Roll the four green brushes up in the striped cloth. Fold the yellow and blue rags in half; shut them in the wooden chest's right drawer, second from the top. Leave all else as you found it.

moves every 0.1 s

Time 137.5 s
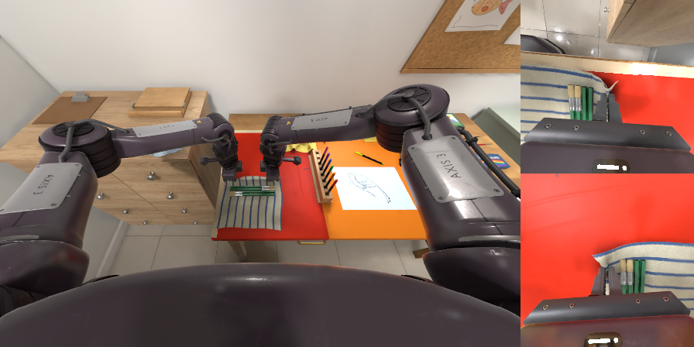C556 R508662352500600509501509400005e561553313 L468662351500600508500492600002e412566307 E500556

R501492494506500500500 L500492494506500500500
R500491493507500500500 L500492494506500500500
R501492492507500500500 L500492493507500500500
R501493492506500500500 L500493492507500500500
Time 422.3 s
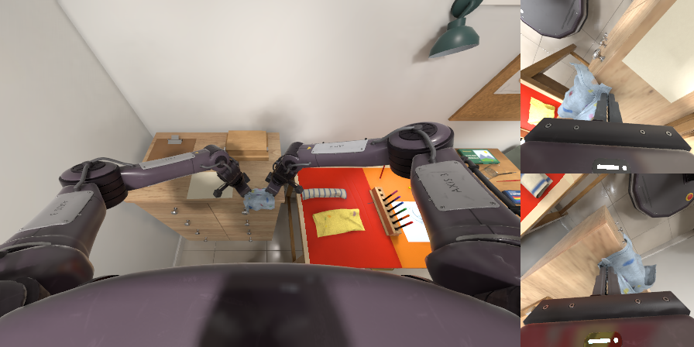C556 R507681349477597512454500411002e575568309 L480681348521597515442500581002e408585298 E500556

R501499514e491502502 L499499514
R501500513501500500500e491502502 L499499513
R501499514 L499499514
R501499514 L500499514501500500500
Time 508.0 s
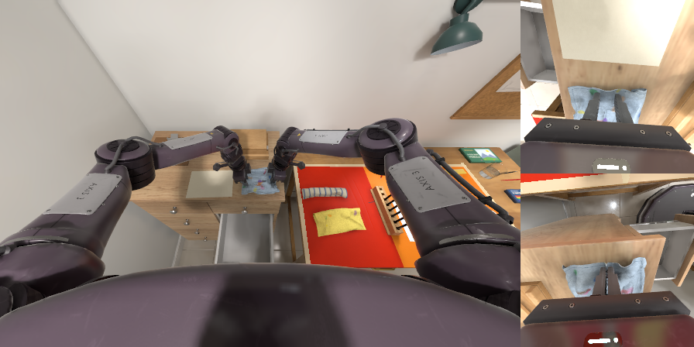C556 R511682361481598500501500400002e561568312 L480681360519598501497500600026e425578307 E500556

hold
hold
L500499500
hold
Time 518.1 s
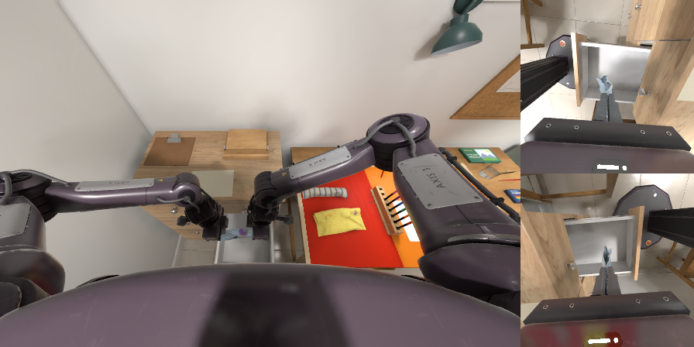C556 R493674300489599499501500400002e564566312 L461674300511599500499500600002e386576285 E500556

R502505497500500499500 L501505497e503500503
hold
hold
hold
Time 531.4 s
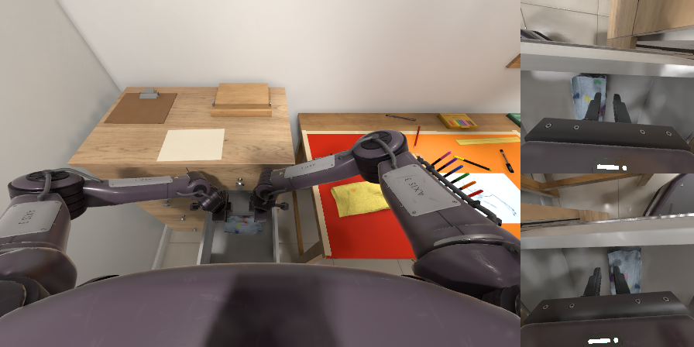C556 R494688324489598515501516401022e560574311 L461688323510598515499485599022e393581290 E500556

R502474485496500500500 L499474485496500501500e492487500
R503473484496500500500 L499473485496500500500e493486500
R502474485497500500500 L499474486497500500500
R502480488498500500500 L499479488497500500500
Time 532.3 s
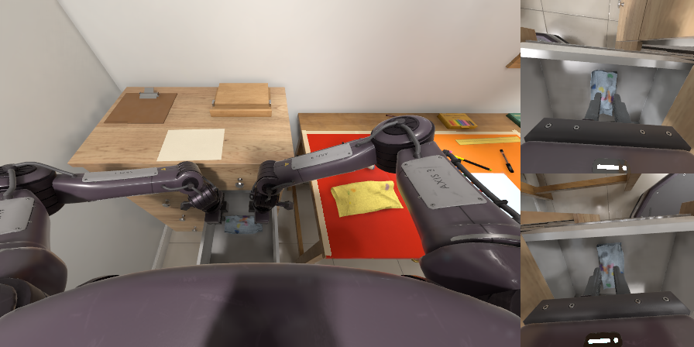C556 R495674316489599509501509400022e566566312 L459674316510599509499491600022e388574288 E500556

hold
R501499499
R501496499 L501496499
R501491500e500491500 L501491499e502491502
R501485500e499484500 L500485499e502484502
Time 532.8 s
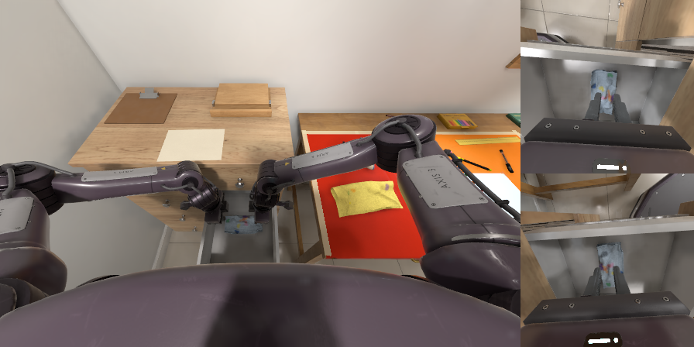C556 R495673316489599509501509400022e566566312 L460673316510599508499492600022e388573288 E500556

R501480499e499481500 L500480499e502481502
R501476499e501480500 L500476499e500481501
R500478500e501481500 L501478500e501482501
R500482500e499483500 L501482499e502483501
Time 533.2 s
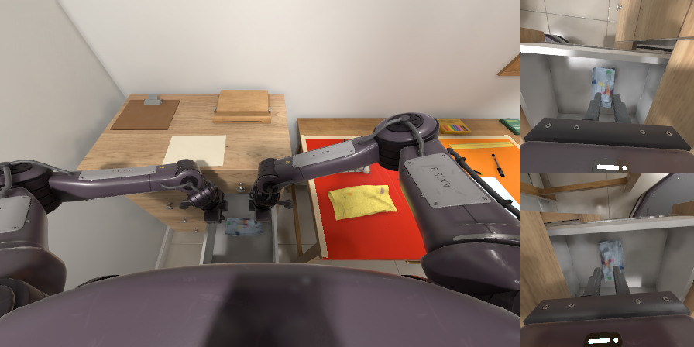C556 R495672316489599509501509400022e566565312 L459672316510599509499491600022e388573288 E500556

R501482499e499482500 L501481499e502482501
R501480499e500481500 L501480499e501481501
R501481499e500482500 L501481499e502482501
R501481499e500482500 L501481499e502482501
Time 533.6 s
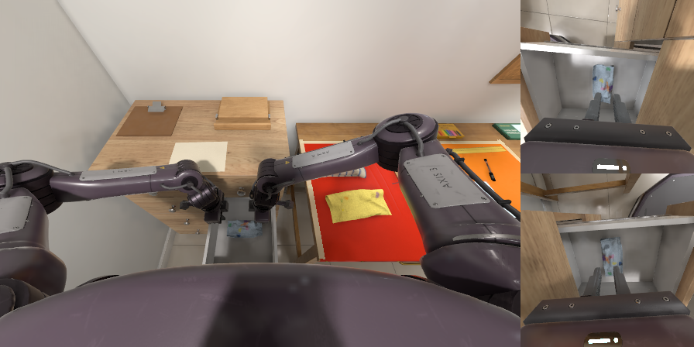C556 R495672316489599509501509400022e566565312 L460672316510599509499491600022e388573288 E500556

R501480499e500481500 L500479500e501481501
R501480499e500482500 L500480500e501482501
R501482499e500483500 L501482499e502483501
R500482499e499482500 L501482499e502482501
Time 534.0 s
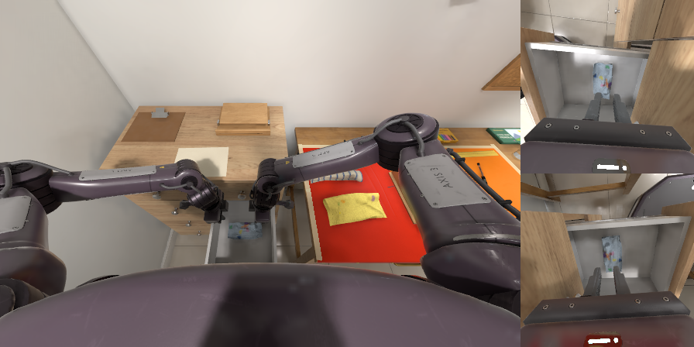C556 R495672316489599509501509400022e567565312 L459672316510599509499492600022e388573288 E500556

R500481499e499481500 L501480499e502481501
R501480499e499480500 L501480499e502480501
R501478499e500479500 L501478499e501479501
R501478500e500479500 L500479499e501479501
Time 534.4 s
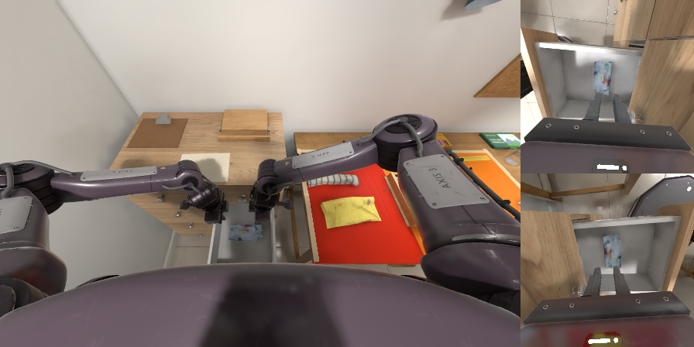C556 R495672316489599509501509400022e566566312 L460672316510599509499491600022e388573288 E500556

R501482500e499482500 L500482499e502481501
R501489499e498486500 L501488499e503486502
R501495498 L501495499
R500498499
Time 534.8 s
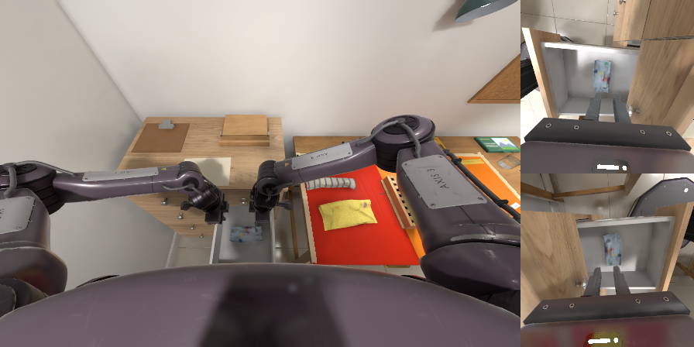C556 R495674316489599509501509400022e566566312 L460674316510599509499491600022e388574288 E500556

hold
hold
hold
B499498500
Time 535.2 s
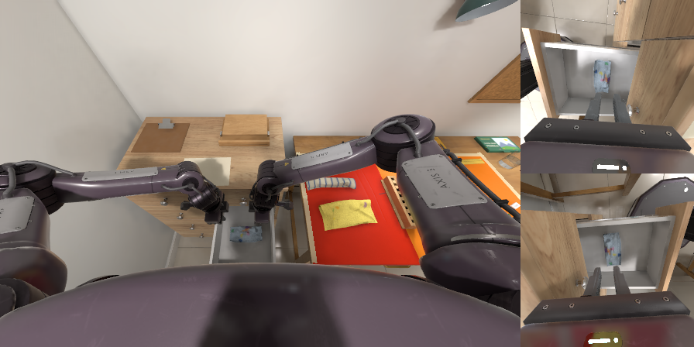C556 R495673316489599509501509400022e566566312 L460674316510599509499491600022e388573288 E500556

B493490500
B484477500
B476466500
L505496495500500501500 B471458500
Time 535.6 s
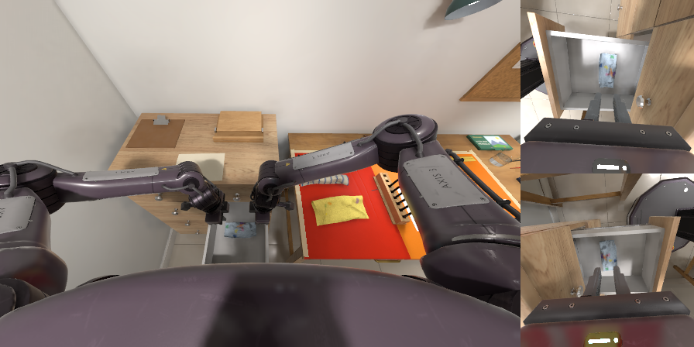C556 R496673315489599509501509400022e566566312 L461674315510599508499492600022e388573289 E500556

B469455500
B471458500
L498501502 B476466500
B484477500
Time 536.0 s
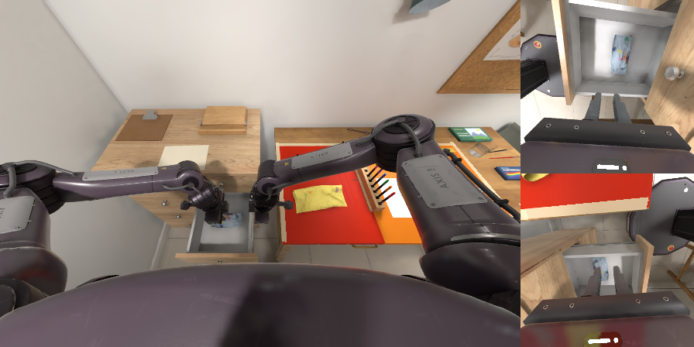C556 R494673317489599509501509400022e562566314 L459673316510599508499492600022e385573291 E500556

B493490500
B499495500
B501487500
B501474500
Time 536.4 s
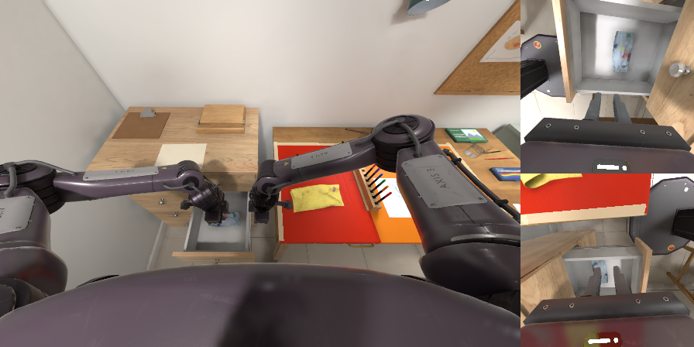C556 R496674316490599509501509400022e568566311 L461674316511599508499492600022e390573288 E500556

B500462500
B499452500
B499445500
B500441500
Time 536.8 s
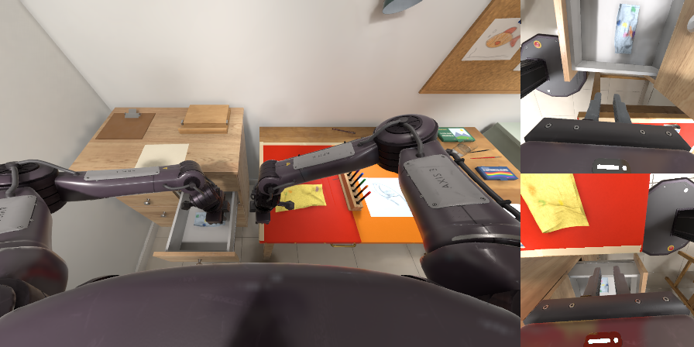C556 R495673316489599509501509400022e563566312 L460673316510599508499492600022e385574289 E500556

B500440500
B500441500
B500444500
B500448500
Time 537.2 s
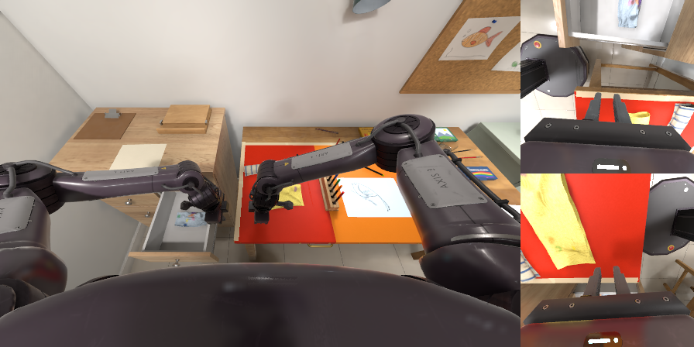C556 R494673316489599509501509400022e562566312 L459673316510599508499492600022e385573288 E500556

B500456500
B500466500
B500477500
B500489500
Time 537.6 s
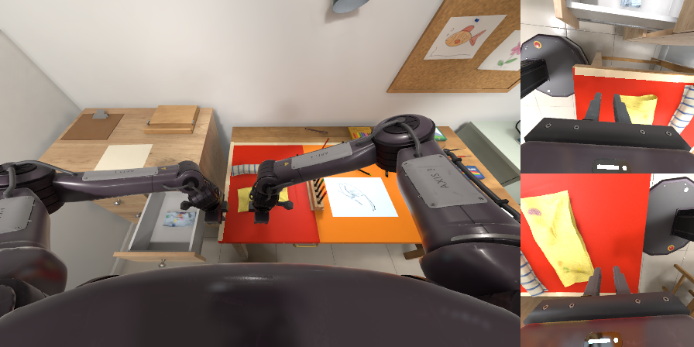C556 R493673316489599509501509400022e563566312 L459673316510599508499492600022e386573288 E500556

hold
hold
hold
hold
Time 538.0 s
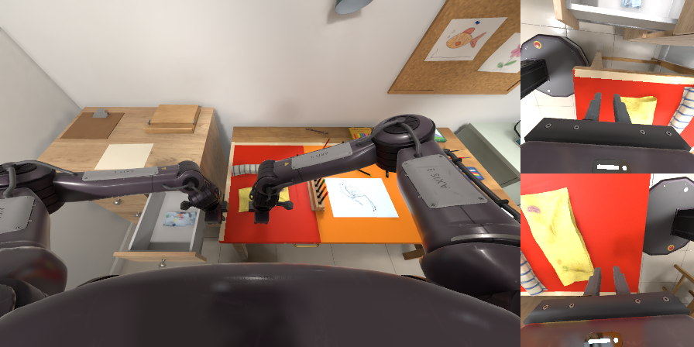C556 R495673316489599509501509400022e567566312 L460674316510599508499492600022e389573288 E500556

hold
R505500503500500500503 L504500503500500500503 B500500500
R506501508 L504501507500499500500
R508503514499500501500 L506503512499499500500
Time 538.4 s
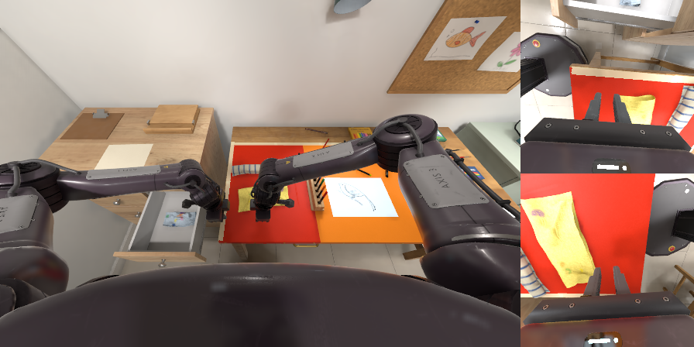C556 R496674319489599508501509400022e567566312 L461674318510599508498492600022e389574289 E500556

R512504518 L508504516499498499500
R516506523499499501503 L512505521499498499500
R518506527498499501503 L513506524499498499500
R519506528498499501500 L513506525499497499500
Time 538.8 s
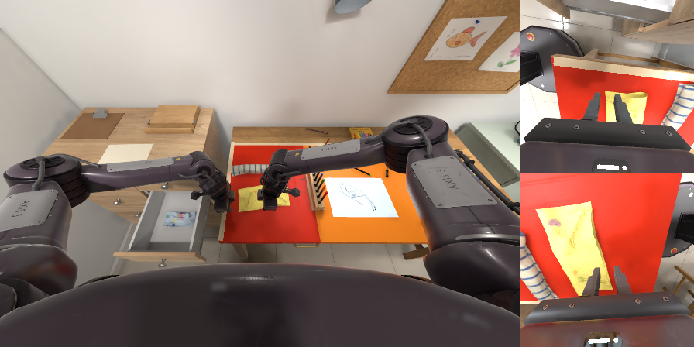C556 R503677330488599506502506400025e571566311 L465677328511599506495495600025e395576294 E500556

R519506528499499501500e502498500 L513506525499497499500
R519506528499499501500 L513506525499498499500
R518506529499500501500 L513506526499498499500
R519507528498500501500 L513506526499497499500
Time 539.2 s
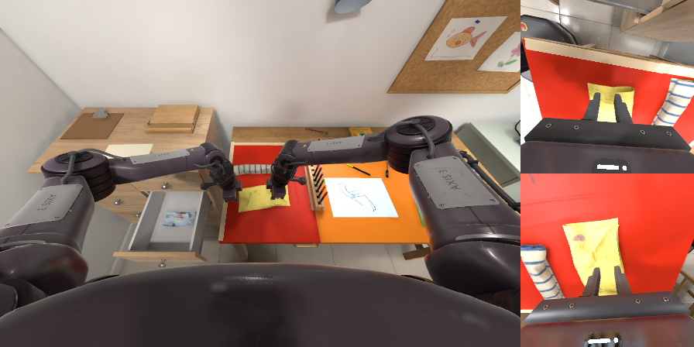C556 R511680343486599503503503400025e572566310 L471680340513599504491497600025e405578299 E500556

R519506528 L513505526499497499500
R518506528499499501500 L513505526499497499500
R517506527499499501500 L512506524499498499500
R515505524499500501500 L510505521500498499500
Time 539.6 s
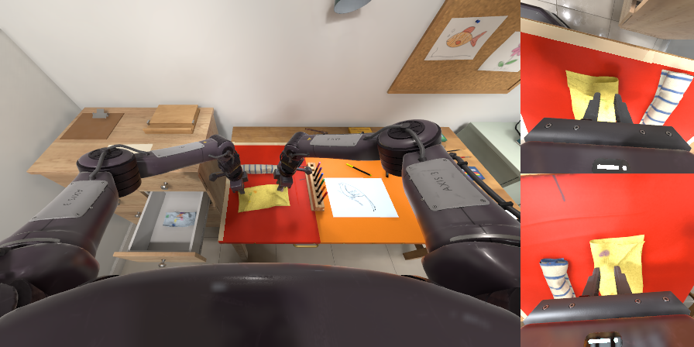C556 R519683356485599501504501400025e570568310 L476683351514599502487499599025e416581304 E500556

R513503520499500501500 L509503518500498499500
R509502514 L507502512
R507502509 L504502508500499500500
R503500503
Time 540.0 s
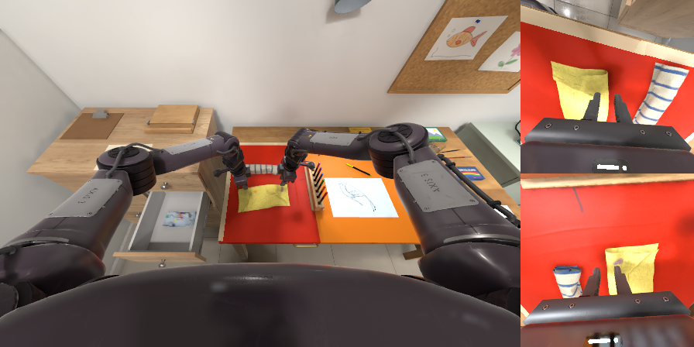C556 R522685362484599500504500400025e566570310 L479685357515599502485500599025e424582305 E500556

R501499500500500500500 L500499500
hold
hold
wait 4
L499499498
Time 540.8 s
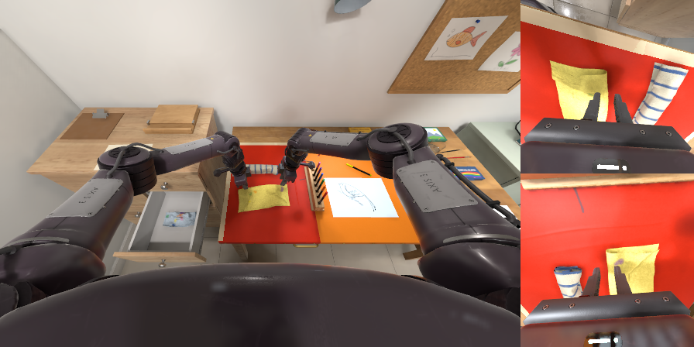C556 R522685362484599499504500400025e566570310 L479685357515599502485500599025e424582305 E500556

hold
L499500499
hold
L500499498
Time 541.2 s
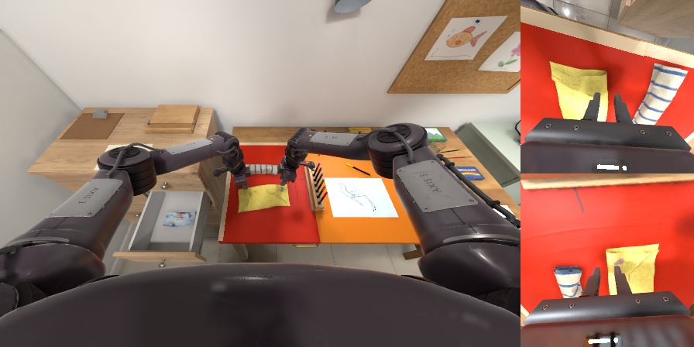C556 R522685362484599499504500400025e566570310 L479685357515599502485500599025e424582305 E500556

R500500499500500500496 L500500498500499500496
R499503499 L500503498500498500500
R499507498500500499500 L500506498500497499500e506502501
R498509497500501499500 L500509497500496499500
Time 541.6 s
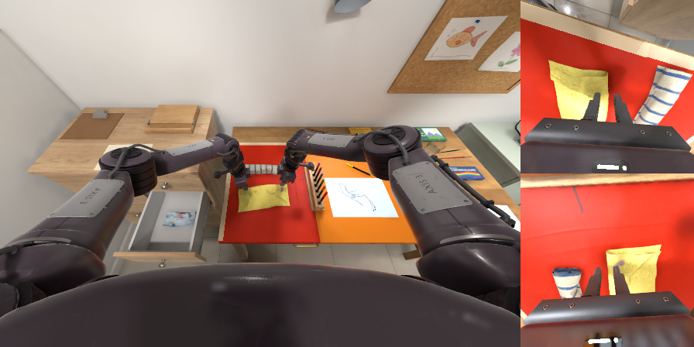C556 R522687362484599499504500400021e564572310 L479687357515599503482500598022e425582305 E500556

R498510498 L499510497500496500500
R498509498 L500509497500496500500
R499508498 L500507498
R500507498 L500507498
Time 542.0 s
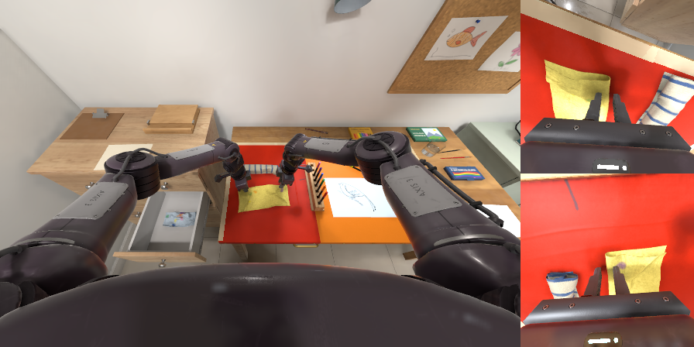C556 R521691362485599499503500400021e562575310 L479691356515599503477500597021e426584305 E500556

R501505499 L500506499
R501504499 L500504499
R500502498 L500502498
R500501498
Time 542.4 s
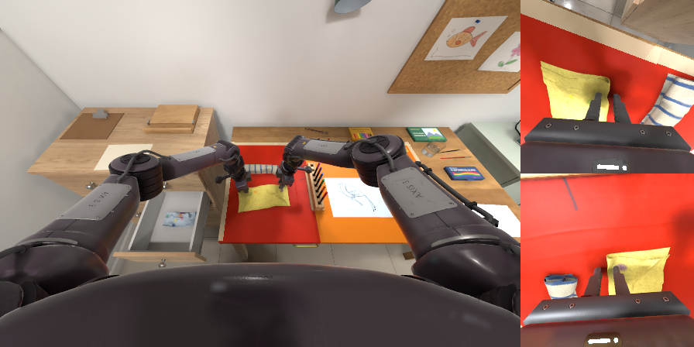C556 R521693362485599499503500400021e560577309 L479693356515599503477500597021e427586304 E500556

hold
hold
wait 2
R500499498
R500499497 L500499499
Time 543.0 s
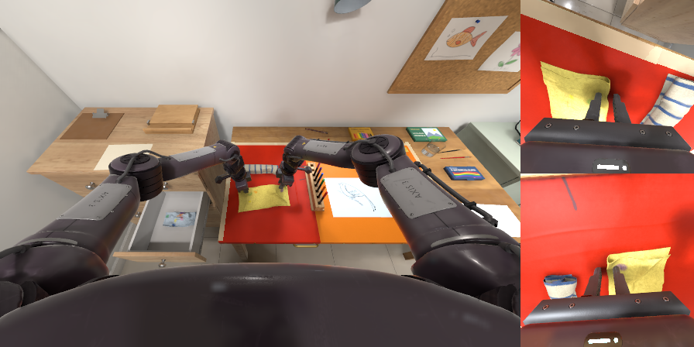C556 R521693362485599499503500400021e560577309 L479693356515599503477500597021e427586304 E500556

hold
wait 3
R500500498 L500500499
R500501498 L500501499
R500502499 L500502498
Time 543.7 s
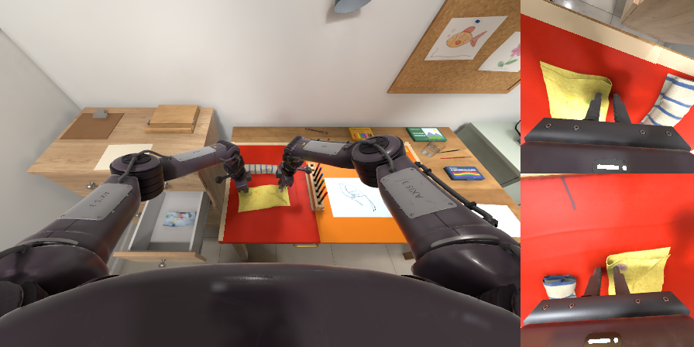C556 R521694362485599499503500400021e560577309 L479693357515599503477500597021e428586304 E500556

R501502499
hold
R501502498500501500495 L500502498500500500496
R501502497 L500502497
